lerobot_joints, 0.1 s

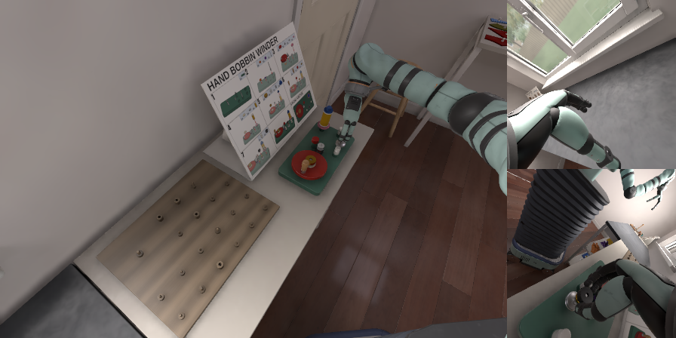R joints -36 57 50 65 150 -134 -68, 71 -658 79, 0 0 -100, 44 90 0, 27, tips 13 19 105, 20 59 106, 5 59 105. L joints 68 -15 26 106 43 -162 57, 537 159 319, 0 0 -100, -100 0 0, 81, tips 13 10 103, 18 -89 104, 3 -90 105. Torso joints 267. Base. Camera 402 -136 612, -7 -60 -79, -100 8 3
{"right_j1.pos": -35.7, "right_j2.pos": 57.0, "right_j3.pos": 49.7, "right_j4.pos": 65.1, "right_j5.pos": 149.9, "right_j6.pos": -133.7, "right_j7.pos": -67.9, "right_grip.pos": 34, "right_thumb_x.pos": 12.6, "right_thumb_y.pos": 19.5, "right_thumb_z.pos": 104.7, "right_index_x.pos": 20.4, "right_index_y.pos": 59.4, "right_index_z.pos": 105.5, "right_middle_x.pos": 5.2, "right_middle_y.pos": 59.0, "right_middle_z.pos": 105.0, "left_j1.pos": 67.7, "left_j2.pos": -15.1, "left_j3.pos": 25.7, "left_j4.pos": 106.3, "left_j5.pos": 42.9, "left_j6.pos": -161.9, "left_j7.pos": 56.5, "left_grip.pos": 100, "left_thumb_x.pos": 12.8, "left_thumb_y.pos": 10.3, "left_thumb_z.pos": 103.3, "left_index_x.pos": 17.8, "left_index_y.pos": -89.0, "left_index_z.pos": 104.3, "left_middle_x.pos": 3.4, "left_middle_y.pos": -89.5, "left_middle_z.pos": 105.3, "t1.pos": 266.8, "forward.pos": 0.0, "left.pos": 0.0, "turn_left.pos": 0.0}

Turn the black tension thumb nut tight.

{"right_j1.pos": -35.8, "right_j2.pos": 56.9, "right_j3.pos": 49.8, "right_j4.pos": 65.3, "right_j5.pos": 149.8, "right_j6.pos": -133.3, "right_j7.pos": -67.5, "right_grip.pos": 28, "right_thumb_x.pos": 12.6, "right_thumb_y.pos": 23.5, "right_thumb_z.pos": 104.7, "right_index_x.pos": 20.4, "right_index_y.pos": 55.4, "right_index_z.pos": 105.5, "right_middle_x.pos": 5.2, "right_middle_y.pos": 57.0, "right_middle_z.pos": 105.0, "left_j1.pos": 67.7, "left_j2.pos": -15.1, "left_j3.pos": 25.7, "left_j4.pos": 106.2, "left_j5.pos": 42.9, "left_j6.pos": -161.8, "left_j7.pos": 56.5, "left_grip.pos": 100, "left_thumb_x.pos": 12.8, "left_thumb_y.pos": 10.3, "left_thumb_z.pos": 103.3, "left_index_x.pos": 17.8, "left_index_y.pos": -89.0, "left_index_z.pos": 104.3, "left_middle_x.pos": 3.4, "left_middle_y.pos": -89.5, "left_middle_z.pos": 105.3, "t1.pos": 266.8, "forward.pos": 0.0, "left.pos": 0.0, "turn_left.pos": 0.0}
